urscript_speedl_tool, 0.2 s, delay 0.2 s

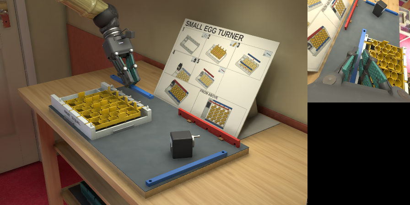R -85 455 1228, 36 79 -50, -82 0 -58, 13. Camera 573, -1 40 92, 100 2 0

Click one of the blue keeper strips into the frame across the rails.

speedl(in_tool([-0.005, 0.009, 0.008, 0.01, -0.01, 0.04]), a=5)
rq_move(239)
